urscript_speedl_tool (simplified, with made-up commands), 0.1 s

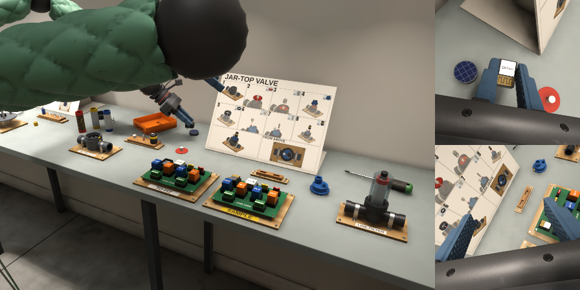R 0 261 934, 75 64 12, 15 0 -99, 90. L -106 494 1203, 72 69 -8, -10 0 -99, 22. Base. Camera 577, 0 44 90, 100 -1 0

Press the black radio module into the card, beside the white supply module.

right: speedl(in_tool([0.000, 0.000, 0.000, 0.00, 0.00, 0.00]), a=5)
right: rq_move(47)
left: speedl(in_tool([0.005, 0.091, 0.001, -0.51, 0.01, 0.48]), a=5)
left: rq_move(255)
set_base([0.000, 0.000, 0.00])
